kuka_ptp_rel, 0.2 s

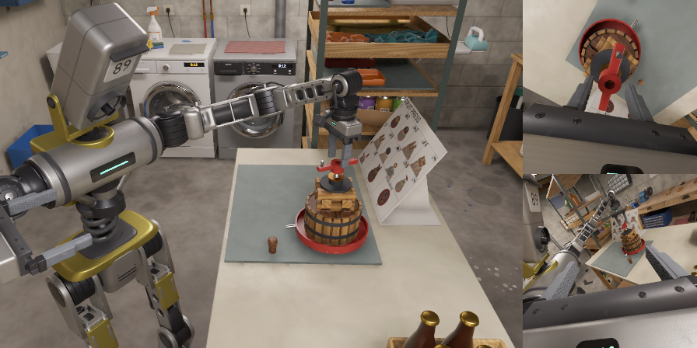R joints 32 45 21 118 -47 85 -8, 320 -214 413, 8 99 -7, 96 -9 -25, 110. L joints 99 66 -73 76 -92 115 -107, 445 463 272, 0 0 -100, -89 45 0, 52. Torso joints 479. Base. Camera 915 -430 836, -54 65 -53, 77 64 0

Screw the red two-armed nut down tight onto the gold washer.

L: PTP_REL {A1 0.10, A2 0.14, A3 -0.02, A4 0.24, A5 -0.37, A6 0.01, A7 -0.08}
L: GRIP(12.4)
